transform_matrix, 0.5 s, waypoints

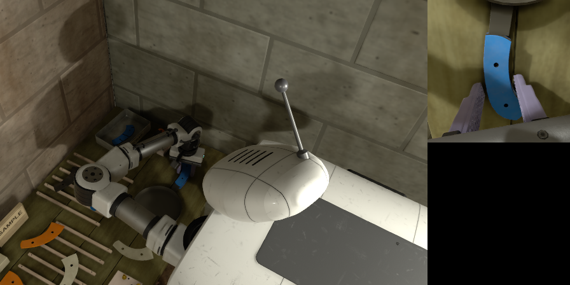R 515 -359 24, 1 1 -100, 96 28 1, 39. Base. Camera 83 434 1237, 26 -60 -76, -87 -49 9
matrix: -0.278 0.961 0.009 0.515 0.961 0.278 0.006 -0.359 0.003 0.010 -1.000 0.024; gripper: 0.039
base: 0.000 0.000 0.000

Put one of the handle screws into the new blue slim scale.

matrix: -0.268 0.963 0.011 0.514 0.963 0.268 0.011 -0.358 0.007 0.014 -1.000 0.042
